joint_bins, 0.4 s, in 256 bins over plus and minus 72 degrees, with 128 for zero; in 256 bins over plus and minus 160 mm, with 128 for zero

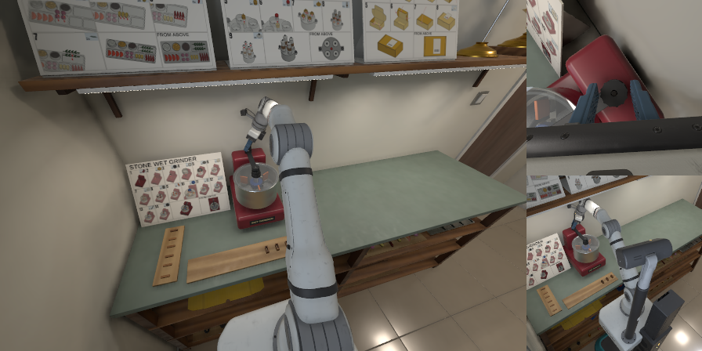R joints 8 46 55 26 71 -75, 787 -14 280, 23 39 -89, 86 -51 0, 40. Torso joints 548. Base. Camera 7 127 731, 75 -21 -63, -27 -96 0

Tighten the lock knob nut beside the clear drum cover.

126 121 141 125 112 149 47 128 128 128 128
